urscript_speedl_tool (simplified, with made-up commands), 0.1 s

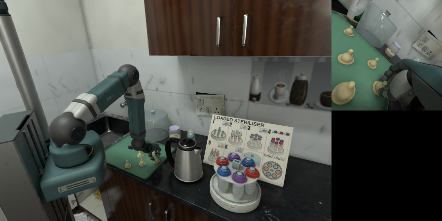R -113 710 976, 8 99 13, 53 -15 83, 21, tips 15 29 125, 24 65 125, 6 65 125. Base. Camera 752, -3 38 92, 100 7 0

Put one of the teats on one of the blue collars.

speedl(in_tool([0.000, 0.000, 0.000, 0.00, 0.00, 0.00]), a=5)
rq_move(227)
set_thumb([0.000, 0.000, 0.000])
set_index([0.000, 0.000, 0.000])
set_middle([0.000, 0.000, 0.000])
set_base([0.000, 0.000, 0.00])
